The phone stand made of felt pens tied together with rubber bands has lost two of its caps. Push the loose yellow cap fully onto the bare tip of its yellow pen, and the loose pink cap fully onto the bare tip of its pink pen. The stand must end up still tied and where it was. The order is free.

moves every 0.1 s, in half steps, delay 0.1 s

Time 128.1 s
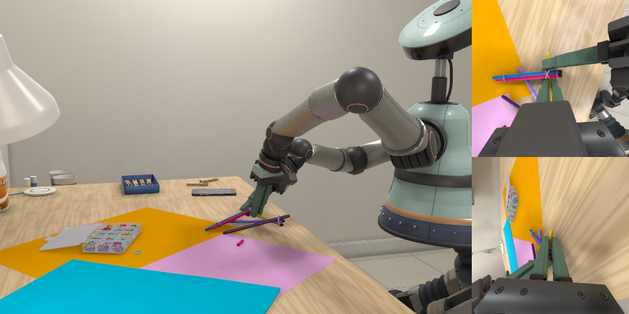C510 R506602602435562457548578541007e593580678 L512602594476592530579500562007e560517520

hold
hold
hold
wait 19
R505498489493496506500 L494496504
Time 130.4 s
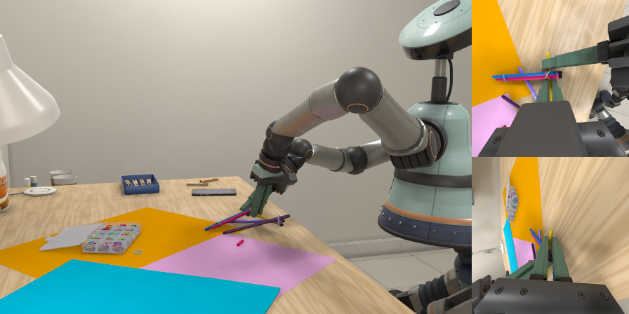C510 R506602602435562457548578541007e593580678 L512602594476592530579500562007e560517520

R504496491488498512500
R505498493487498514500 L496498505
R505498493488498512500
R504498491492498508500
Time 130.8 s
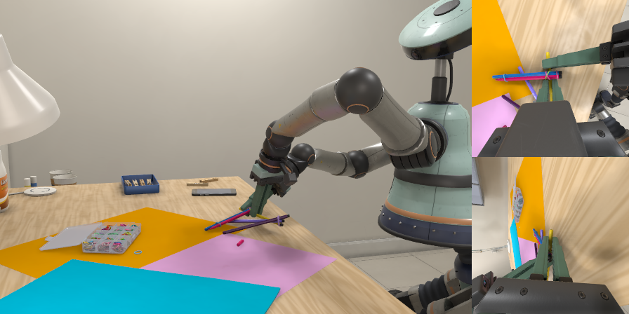C510 R506602602431555453542584536007e596585680 L512602594476592531579500562007e560517519

hold
hold
R505498493
hold
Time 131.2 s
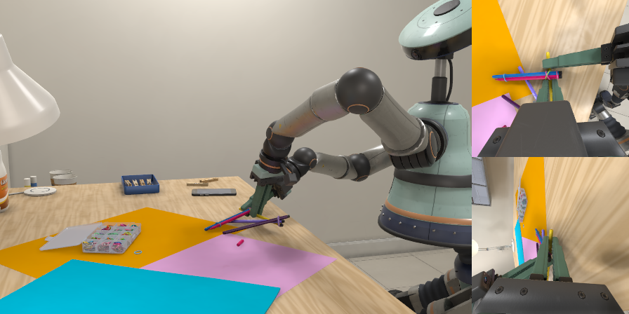C510 R506602601429551452539586534007e597587681 L512602594476592531579500562007e560517519

hold
hold
hold
hold
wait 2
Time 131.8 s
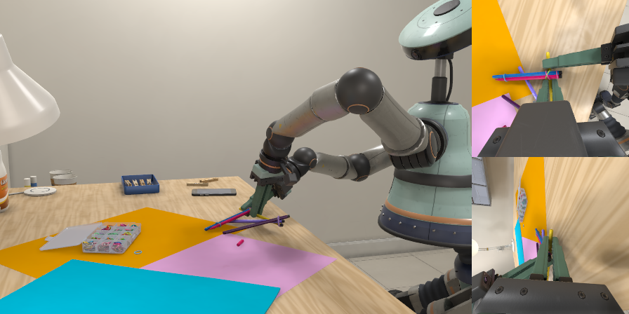C510 R506602601429551452539586534007e597587681 L512602594476592531579500562007e560517519

hold
hold
hold
hold
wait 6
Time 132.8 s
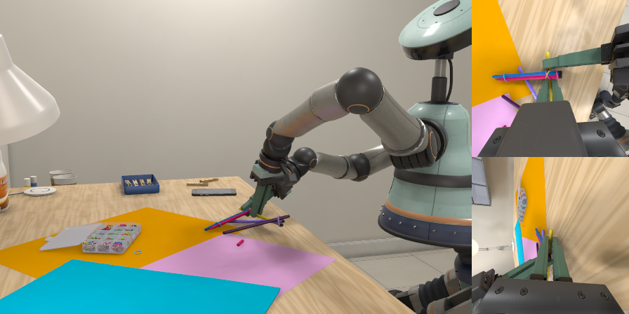C510 R506602601429551452539586534007e597587681 L512602594476592531579500562007e560517519

hold
hold
hold
hold
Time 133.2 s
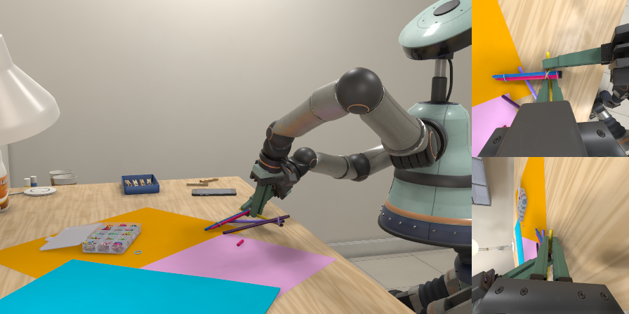C510 R506602601429551452539586534007e597587681 L512602594476592531579500562007e560517519

hold
hold
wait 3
L497498503
R503500493498500499500 L500498500500500500500
